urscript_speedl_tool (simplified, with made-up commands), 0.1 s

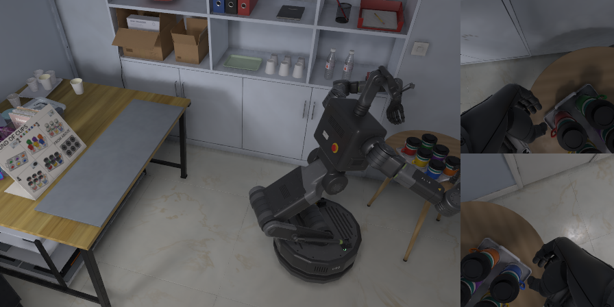R 1112 1317 1322, -11 63 77, 26 76 -59, 26, tips 15 26 124, 21 67 125, 4 67 125, -13 68 122, -28 70 109. L 993 1319 1765, 28 64 -72, 6 -76 -65, 26, tips 15 -26 124, 21 -67 125, 4 -67 125, -12 -68 122, -28 -70 109. Base. Camera 2094, -1 66 75, 100 1 0

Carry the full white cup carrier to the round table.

halt
